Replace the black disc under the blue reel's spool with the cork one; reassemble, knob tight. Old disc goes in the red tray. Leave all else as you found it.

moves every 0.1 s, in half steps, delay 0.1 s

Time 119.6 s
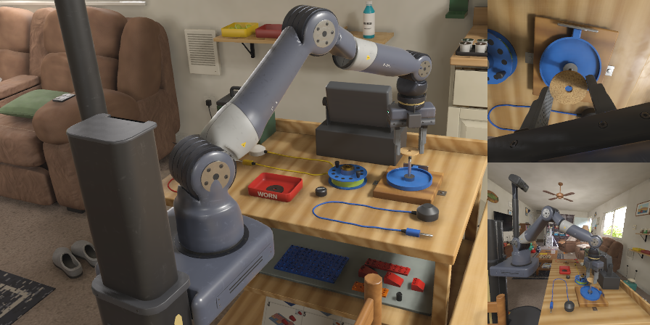C526 R596665584500600499600500496049e529570545

hold
hold
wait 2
R497498501
hold
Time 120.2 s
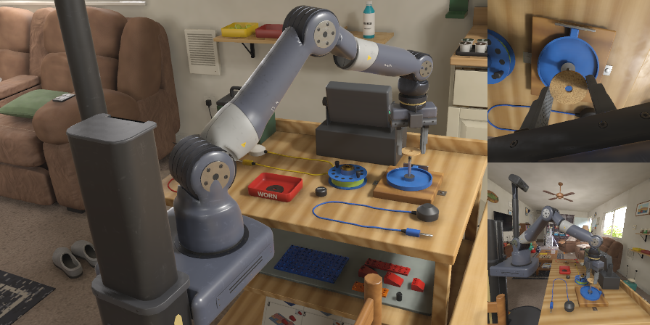C526 R596664584500600499600500496049e530571545

hold
hold
R497504496
R497510496
R498514499
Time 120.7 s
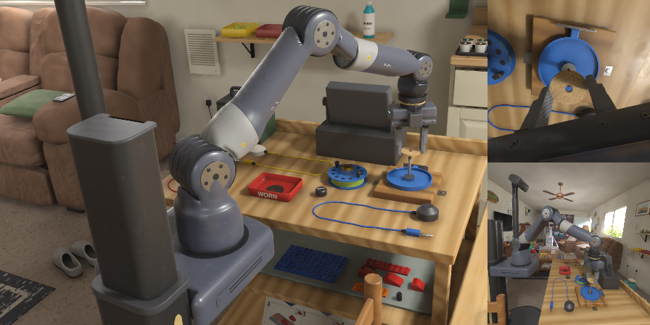C526 R596665584500600499600500496049e530571545

R498514499
R498514499
R498518499
R498526499
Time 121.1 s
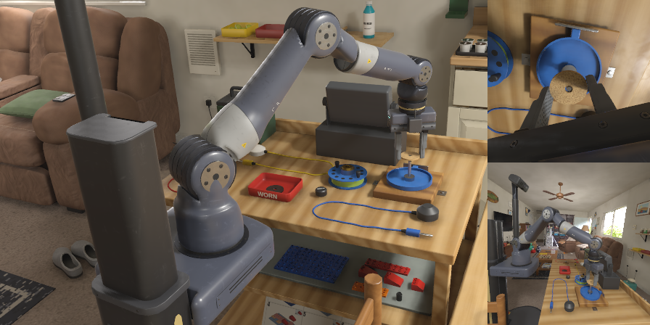C526 R596668584500600499600500496049e530572546

R499536497
R499542497
R498544499
R498538499
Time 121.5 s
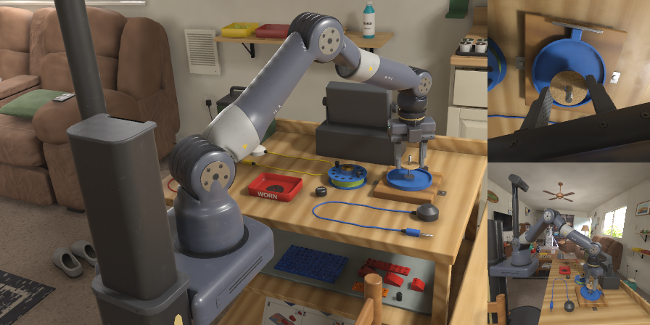C526 R596676584500600499600500496049e532575547

R498530499
R498516499
hold
hold
